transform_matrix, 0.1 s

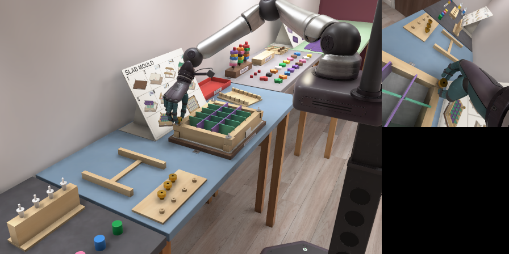R 571 138 948, 1 0 -100, 8 100 0, 32, tips 15 23 124, 24 70 125, 6 70 125, -10 40 66, -22 39 59. Base. Camera -125 1206 1524, 46 -77 -44, -86 -52 1
matrix: -0.997 0.079 0.005 0.571 0.079 0.997 -0.004 0.138 -0.005 -0.003 -1.000 0.948; gripper: 0.032; thumb: 0.015 0.023 0.124; index: 0.024 0.070 0.125; middle: 0.006 0.070 0.125; ring: -0.010 0.040 0.066; little: -0.022 0.039 0.059
base: 0.000 0.000 0.000

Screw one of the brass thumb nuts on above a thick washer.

matrix: -0.997 0.080 0.003 0.571 0.080 0.997 -0.003 0.138 -0.003 -0.003 -1.000 0.948; gripper: 0.024; thumb: 0.015 0.028 0.124; index: 0.024 0.066 0.125; middle: 0.006 0.065 0.125; little: -0.021 0.039 0.059
